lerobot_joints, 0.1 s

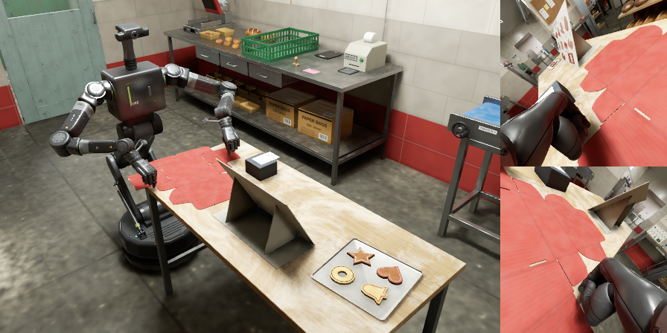R joints 50 52 -61 107 44 -56 33, 500 -199 835, 4 2 -100, 93 37 4, 0, tips 21 44 80, 16 54 126, 6 43 74, -10 40 67, -22 39 60. L joints 57 53 -64 102 46 -51 33, 547 225 868, 12 -4 -99, -94 31 -13, 0, tips 21 -44 81, 17 -47 124, 6 -44 75, -10 -40 66, -22 -39 60. Torso joints 289. Base. Camera 2104 -837 1879, -69 53 -50, 62 78 -4
{"right_j1.pos": 49.8, "right_j2.pos": 52.0, "right_j3.pos": -61.2, "right_j4.pos": 107.4, "right_j5.pos": 44.4, "right_j6.pos": -56.4, "right_j7.pos": 32.8, "right_grip.pos": 0, "right_thumb_x.pos": 20.8, "right_thumb_y.pos": 44.3, "right_thumb_z.pos": 80.1, "right_index_x.pos": 16.1, "right_index_y.pos": 54.2, "right_index_z.pos": 126.3, "right_middle_x.pos": 6.2, "right_middle_y.pos": 43.4, "right_middle_z.pos": 74.3, "right_ring_x.pos": -10.0, "right_ring_y.pos": 39.9, "right_ring_z.pos": 66.6, "right_little_x.pos": -22.4, "right_little_y.pos": 39.0, "right_little_z.pos": 59.7, "left_j1.pos": 56.6, "left_j2.pos": 53.3, "left_j3.pos": -63.8, "left_j4.pos": 102.1, "left_j5.pos": 46.4, "left_j6.pos": -51.2, "left_j7.pos": 33.5, "left_grip.pos": 0, "left_thumb_x.pos": 20.6, "left_thumb_y.pos": -43.7, "left_thumb_z.pos": 80.7, "left_index_x.pos": 17.4, "left_index_y.pos": -46.6, "left_index_z.pos": 124.1, "left_middle_x.pos": 6.5, "left_middle_y.pos": -43.6, "left_middle_z.pos": 74.5, "left_ring_x.pos": -9.9, "left_ring_y.pos": -40.2, "left_ring_z.pos": 66.1, "left_little_x.pos": -22.0, "left_little_y.pos": -38.7, "left_little_z.pos": 60.0, "t1.pos": 289.1, "forward.pos": 0.0, "left.pos": 0.0, "turn_left.pos": 0.0}

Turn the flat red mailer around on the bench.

{"right_j1.pos": 49.7, "right_j2.pos": 52.0, "right_j3.pos": -61.3, "right_j4.pos": 107.2, "right_j5.pos": 44.4, "right_j6.pos": -56.6, "right_j7.pos": 32.8, "right_grip.pos": 0, "right_thumb_x.pos": 20.8, "right_thumb_y.pos": 43.9, "right_thumb_z.pos": 80.8, "right_index_x.pos": 16.1, "right_index_y.pos": 51.8, "right_index_z.pos": 125.8, "right_middle_x.pos": 6.3, "right_middle_y.pos": 44.0, "right_middle_z.pos": 73.8, "right_ring_x.pos": -10.1, "right_ring_y.pos": 39.9, "right_ring_z.pos": 66.5, "right_little_x.pos": -21.7, "right_little_y.pos": 38.3, "right_little_z.pos": 60.0, "left_j1.pos": 57.3, "left_j2.pos": 52.7, "left_j3.pos": -65.0, "left_j4.pos": 100.5, "left_j5.pos": 44.4, "left_j6.pos": -48.5, "left_j7.pos": 34.6, "left_grip.pos": 0, "left_thumb_x.pos": 20.6, "left_thumb_y.pos": -43.8, "left_thumb_z.pos": 80.8, "left_index_x.pos": 16.9, "left_index_y.pos": -48.1, "left_index_z.pos": 125.1, "left_middle_x.pos": 6.6, "left_middle_y.pos": -43.6, "left_middle_z.pos": 75.1, "left_ring_x.pos": -10.3, "left_ring_y.pos": -40.0, "left_ring_z.pos": 65.7, "left_little_x.pos": -22.3, "left_little_y.pos": -38.2, "left_little_z.pos": 60.6, "t1.pos": 288.4, "forward.pos": -0.1, "left.pos": 0.1, "turn_left.pos": 0.0}
